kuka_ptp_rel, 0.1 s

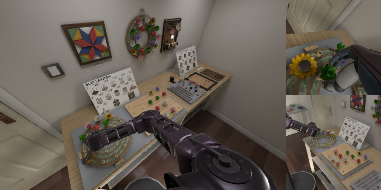R joints 54 9 -93 92 22 -63 61, 433 141 90, 0 0 -100, 82 57 0, 37, tips 12 12 104, 20 62 106, 5 63 105, -8 35 49, -18 34 45. Torso joints 785. Base. Head -26 44. Camera 125 -37 710, 65 -31 -70, -44 -90 0

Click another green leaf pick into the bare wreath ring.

PTP_REL {A1 -0.25, A2 -0.08, A3 -0.07, A4 -0.45, A5 -0.22, A6 0.37, A7 -0.05}
GRIP(21.4)
SET_thumb({thumb_x 0.5, thumb_y 4.6, thumb_z -2.0})
SET_index({index_x -0.2, index_y -2.5, index_z -1.0})
SET_middle({middle_x 0.0, middle_y -2.0, middle_z -1.0})
SET_little({little_x -0.4, little_y 1.0, little_z -1.4})
